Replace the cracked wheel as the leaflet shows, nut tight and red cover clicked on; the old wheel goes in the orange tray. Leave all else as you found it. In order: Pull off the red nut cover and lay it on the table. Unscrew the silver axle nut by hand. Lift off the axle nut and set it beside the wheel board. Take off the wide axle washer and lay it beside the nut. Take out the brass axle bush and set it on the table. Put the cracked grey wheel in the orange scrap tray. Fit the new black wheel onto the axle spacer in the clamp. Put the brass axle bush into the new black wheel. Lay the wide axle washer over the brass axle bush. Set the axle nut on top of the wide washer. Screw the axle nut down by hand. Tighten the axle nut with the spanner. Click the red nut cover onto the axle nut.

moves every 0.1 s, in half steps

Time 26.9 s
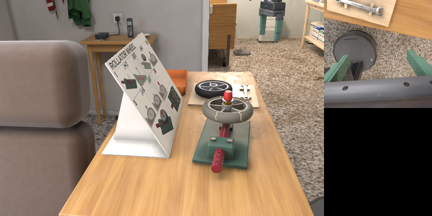C523 R602562546500600500484500599110e667465492

R501498497500500500460
R491502480499500503460
R475504454500498506460
R461506431499496509460
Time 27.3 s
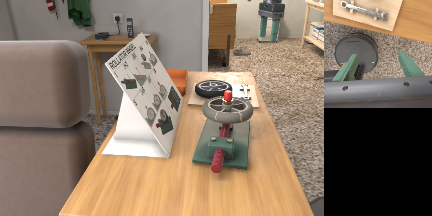C523 R598563539497600500483500599067e667465491

R454508416499496509473
R452510408497498509500
R449510407497498511500
R450510409497496511500
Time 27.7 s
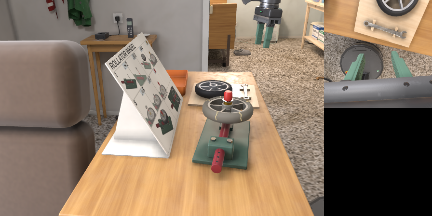C523 R587565520490599498481500598051e667465486

R450508409497496511500
R450508411495496512500
R450510409495496512500
R448510410497496511500
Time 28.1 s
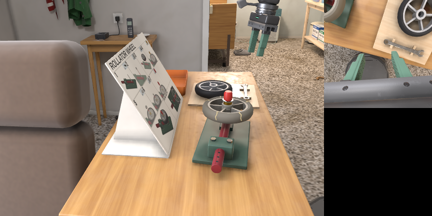C523 R576568500482598496478500597051e665465481

R448508410497496511500
R450508409495498512500
R450510411495498512500
R448510412497496511500
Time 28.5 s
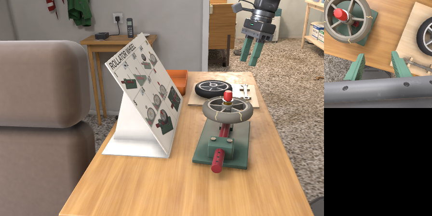C523 R564570480474596493476500597051e660466476

R448508410497496511500
R450508409497496511500
R450508411497496511500
R456506422497496509500
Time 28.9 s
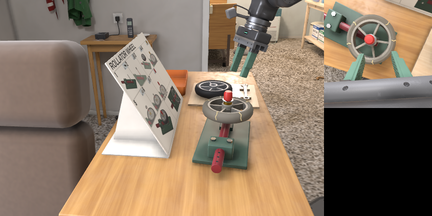C523 R553572460467594491473499596051e653469470

R466506440496498508500
R480502462498498507500
R493500485
hold
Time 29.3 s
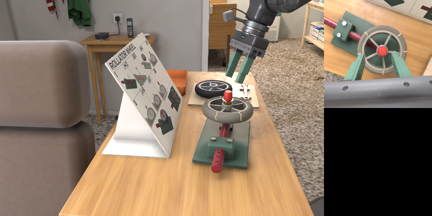C523 R549573453464593490472499596051e649471466

hold
hold
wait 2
R504498501
hold
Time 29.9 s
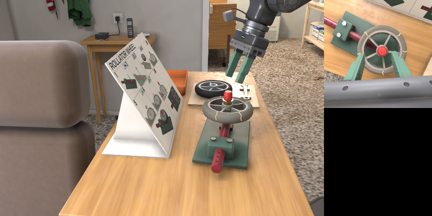C523 R549573453464593490472500596051e650471466

R503496501
hold
R503498501
R499502503499500503500
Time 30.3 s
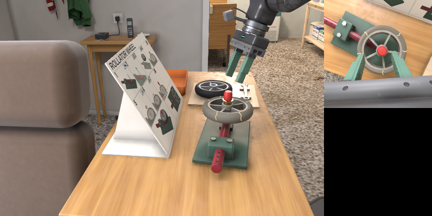C523 R549572453464593490472500596051e650471466

R487514506495502512500
R480528509493504519500
R485542507494502514500
R493550504499500509500
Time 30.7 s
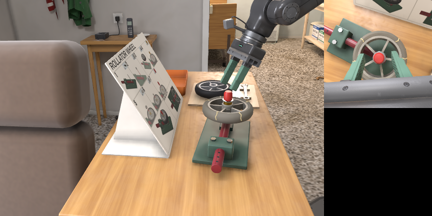C523 R545580455455588487473500596051e647472466

R498546501
R502536499
R503518501
hold
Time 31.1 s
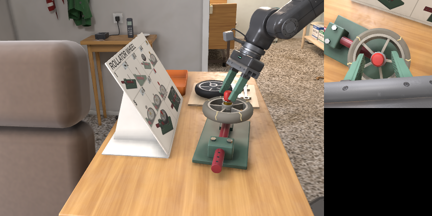C523 R545586455454588487473500596051e643474465

hold
R502498499500500500460
R502498499500500500460
R502500499500500500460
hold
R503498501498500501460
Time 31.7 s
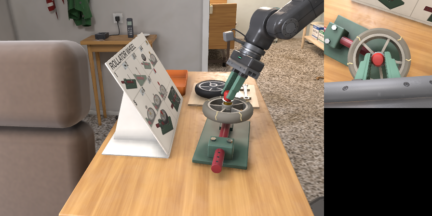C523 R545587455454588487473500596024e642475465

R503498501498500501476
hold
R503490501
R503478501
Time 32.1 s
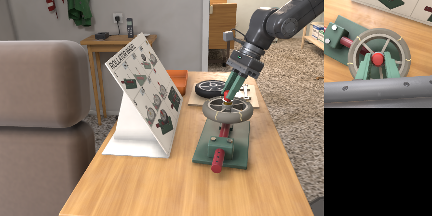C523 R545586455454588487473500596024e643474465

R503466501
R503468501
R507470489500498500500
R517470474500494500500
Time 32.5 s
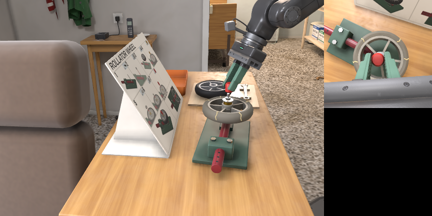C523 R546579453454588486472500596024e647472466

R531490452500490500500
R542522434500484500500
R547542424500482500500
R548546421500482500500
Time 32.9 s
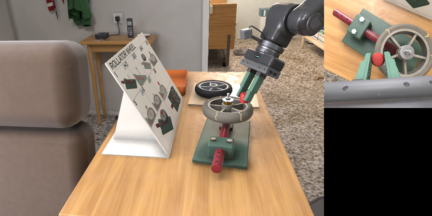C523 R555584439456588481461500592024e650472462

R549548423500482500500
R548552428500482500500
R542560436498484501500
R535572447497488499500
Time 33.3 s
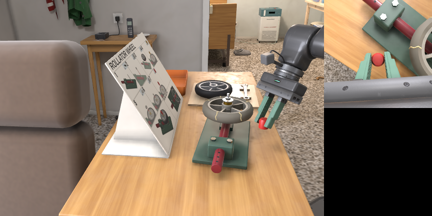C523 R564597423458588476450500587024e648474454

R524578463499490498500
R516578478500494500500
R508562491
R504542499
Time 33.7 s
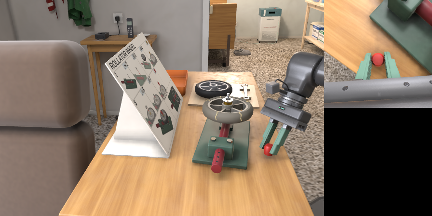C523 R567613419459588475447500585024e639482445

R503520501
R503506501
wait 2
R503498501500500500518
hold
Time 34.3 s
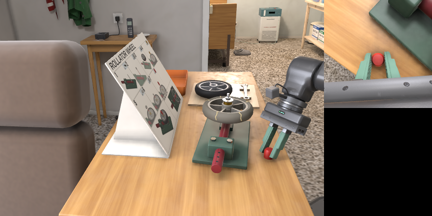C523 R567615419460588475447500585024e637483444

hold
hold
hold
hold
R501490502
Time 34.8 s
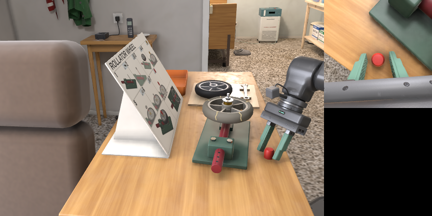C523 R567614419460588475447500585042e637483444

R501458502
R500428506497508497500
R493416517489532487500
R484422530481558474500
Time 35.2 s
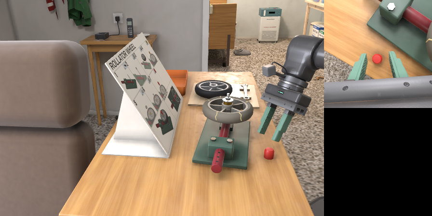C523 R566599421462589476462508592042e645477450

R480442536478574469500
R479460538477580467500
R479470540479582469500
R479472540480584471500
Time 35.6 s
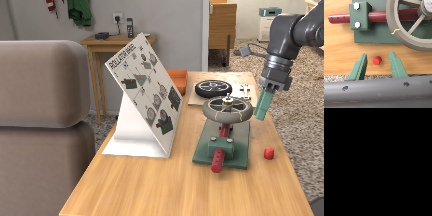C523 R561591430471594482526526593042e646474456

R479474540483584472500
R479476540485586473500
R479474538488586475500
R479474538490586476500
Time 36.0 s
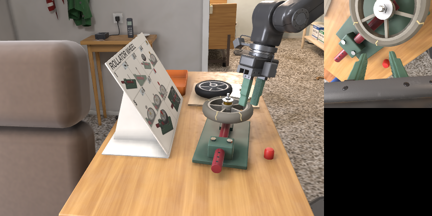C523 R556585438480597487581524553042e643475459

R481474540493588477500
R481472540495588478500
R479472540498588480500
R479474540498590482500
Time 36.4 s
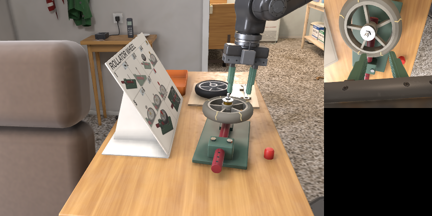C523 R551579447490599494599509489042e639477461

R479476540501590483500
R481482538503586484500
R484506530505572488500
R488524523504554492500
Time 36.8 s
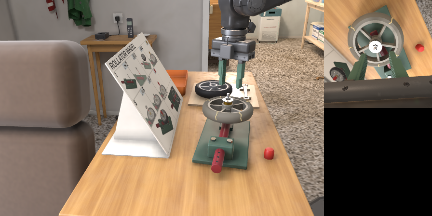C523 R547579454499600499576500435042e632481462

R495518512503528497500
hold
R503498501500500500500
hold
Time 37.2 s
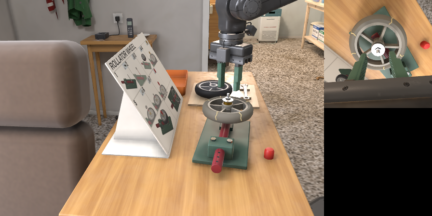C523 R546580455500600500571500429042e630482462

hold
R502518499500502500482
R502536499
R502538499498502501500
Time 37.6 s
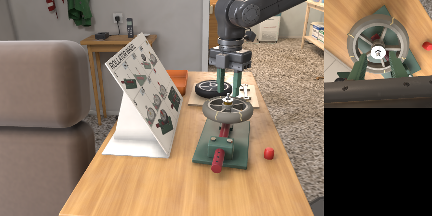C523 R546585455501600500570499429042e629484461

R502528499
R502514499
hold
R503498501
hold
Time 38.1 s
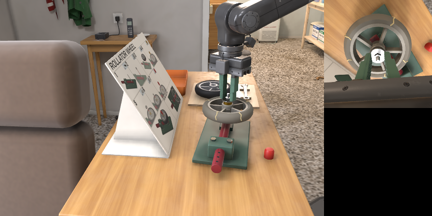C523 R546588455500600499570499428024e627485461

hold
hold
R502498499501500502476
hold
hold
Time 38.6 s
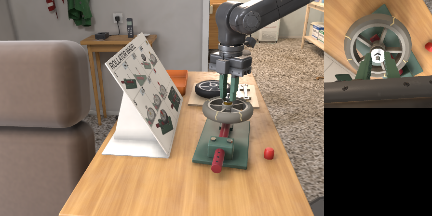C523 R546588455500600500570500428017e628485461

hold
hold
hold
R503498501500476500500
R503498501500434500500
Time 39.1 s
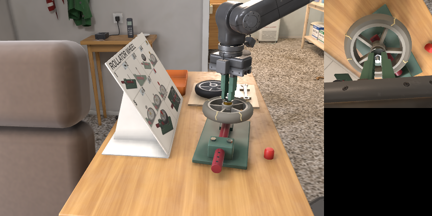C523 R546588455500600500574500433012e628485461

R503498501500404500500
R503498501500394500500
R503498501500392500500
R503498501500394500500
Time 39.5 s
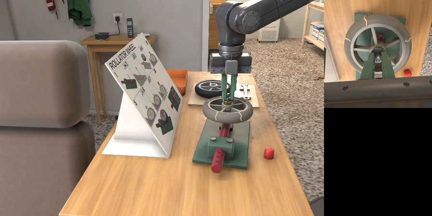C523 R546588455500600499600500503012e628485461

R500498500500396500500
R500498500500396500500
R500498500500396500500
R500498500501396502500
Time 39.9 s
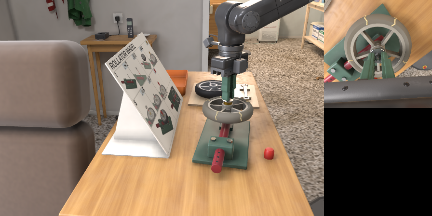C523 R547588455501600500568500573012e627485461

R500498500501396502500
R500498500500396500500
R500498500498396501500
R500498500498396501500
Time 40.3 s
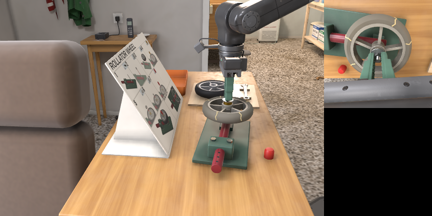C523 R547588455501600500495500600012e627485461

R500498500501396502500
R500498500501396502500
R500498500498396501500
R500498500498396501500
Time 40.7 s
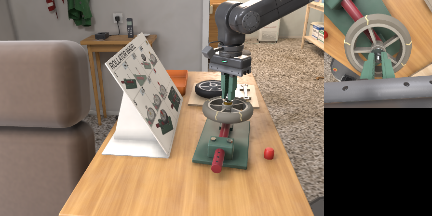C523 R547588455501600500425500567012e627485461

R500498500498396501500
R500498500498396501500
R502498499499396503500
R502498499499396503500
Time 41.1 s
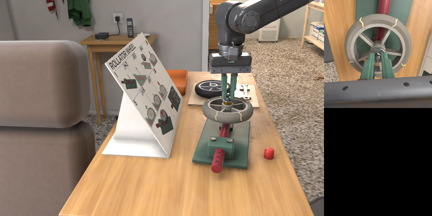C523 R546588455500600500400500493012e627485461

R502498499500396500500
R502498499500396500500
R502498499498396501500
R502498499498396501500
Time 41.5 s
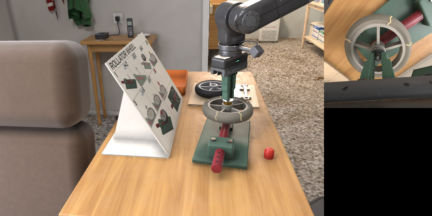C523 R546588455500600500435500424012e627485461

R502498499500396500500
R502498499500396500500
R502498499498420501500
R502498499498462501500
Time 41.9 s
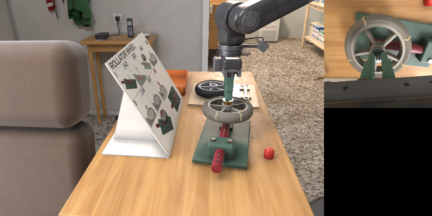C523 R546588455500600500502500400012e627485461

hold
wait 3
R502498499500500500510
R502498499500500500509
hold
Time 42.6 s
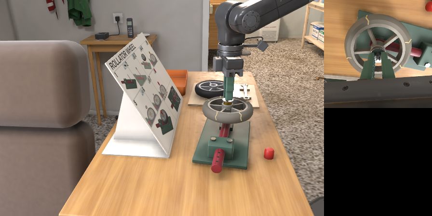C523 R546588455500600500506500400012e627485461

hold
hold
hold
R503500501500524500500
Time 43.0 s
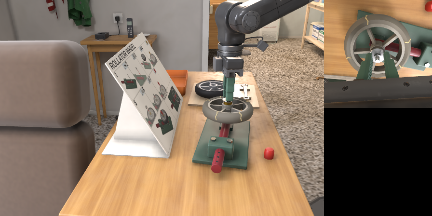C523 R546588455500600500506500400021e627485461

R503500501500566500500
R501498502500596500500
R501498502500604500500
R503498501500606500500
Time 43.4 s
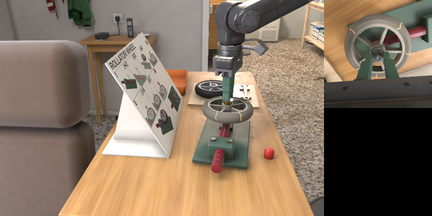C523 R546588455500600500446500416021e627485461

R502500499500606500500
R502498499500604500500
R503498501500604500500
R503498501502606499500
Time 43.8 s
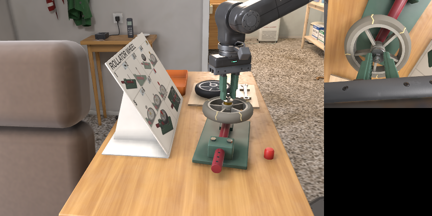C523 R546588455500600499402500481021e628485461

R503500501502606499500
R502500499500606500500
R502498499500606500500
R503498501500604500500
